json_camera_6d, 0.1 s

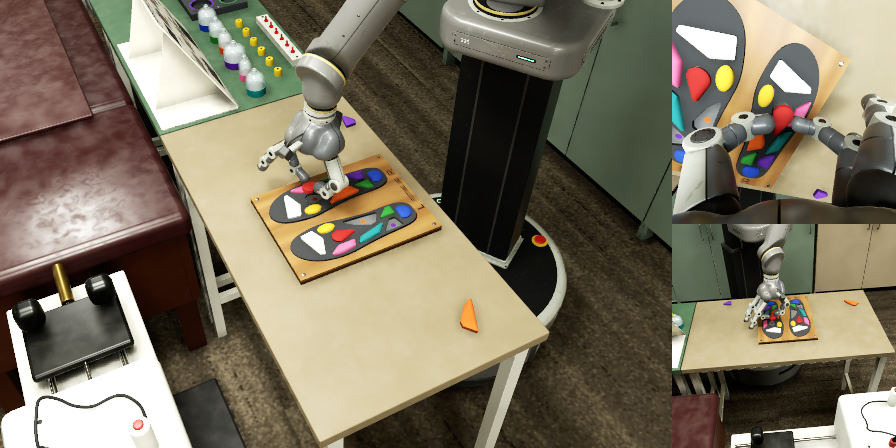R -52 -80 1371, -12 69 71, -75 -53 39, 19, tips 0 -24 158, 30 106 171, 0 19 160, -30 105 170. Base. Camera 986, -1 -69 -72
{"arm": {"position": [-0.052, -0.080, 1.371], "rotation": [-0.648, 0.491, -0.582, -0.752, -0.532, 0.389], "gripper": 0.019, "thumb": [0.000, -0.024, 0.158], "index": [0.030, 0.106, 0.171], "middle": [0.000, 0.019, 0.160], "ring": [-0.030, 0.105, 0.170]}, "base": [0.000, 0.000, 0.000]}

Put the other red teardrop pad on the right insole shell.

{"arm": {"position": [-0.048, -0.074, 1.383], "rotation": [-0.687, 0.466, -0.558, -0.717, -0.560, 0.416], "gripper": 0.005, "thumb": [0.000, -0.021, 0.157], "index": [0.030, 0.106, 0.170], "middle": [0.000, 0.015, 0.158], "ring": [-0.030, 0.106, 0.170]}, "base": [0.000, 0.000, 0.000]}
